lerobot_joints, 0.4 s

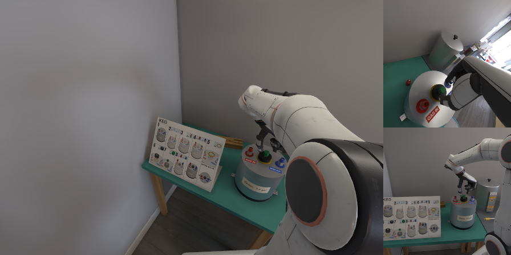R joints 10 0 111 -64 82 75, 505 -213 283, 1 -1 -100, -6 -100 1, 26, tips 21 34 176, 22 100 178, 9 62 104, -14 57 92, -31 56 83. Torso joints 467. Base. Camera 28 153 787, 79 -3 -61, -4 -100 0
{"j1.pos": 10.2, "j2.pos": -0.4, "j3.pos": 111.1, "j4.pos": -63.6, "j5.pos": 81.6, "j6.pos": 74.8, "grip.pos": 19, "thumb_x.pos": 20.6, "thumb_y.pos": 33.5, "thumb_z.pos": 176.1, "index_x.pos": 21.9, "index_y.pos": 99.7, "index_z.pos": 178.1, "middle_x.pos": 8.7, "middle_y.pos": 61.8, "middle_z.pos": 103.6, "ring_x.pos": -13.9, "ring_y.pos": 57.4, "ring_z.pos": 91.7, "little_x.pos": -30.6, "little_y.pos": 55.7, "little_z.pos": 82.6, "t1.pos": 467.0, "forward.pos": 0.0, "left.pos": 0.0, "turn_left.pos": 0.0}

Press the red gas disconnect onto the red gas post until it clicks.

{"j1.pos": 12.5, "j2.pos": -8.1, "j3.pos": 108.9, "j4.pos": -58.6, "j5.pos": 77.1, "j6.pos": 55.1, "grip.pos": 19, "thumb_x.pos": 20.3, "thumb_y.pos": 33.1, "thumb_z.pos": 176.1, "index_x.pos": 21.7, "index_y.pos": 99.5, "index_z.pos": 177.3, "middle_x.pos": 8.4, "middle_y.pos": 61.4, "middle_z.pos": 104.7, "ring_x.pos": -13.9, "ring_y.pos": 57.1, "ring_z.pos": 93.4, "little_x.pos": -29.6, "little_y.pos": 55.7, "little_z.pos": 84.6, "t1.pos": 467.0, "forward.pos": 0.1, "left.pos": 0.0, "turn_left.pos": 0.0}
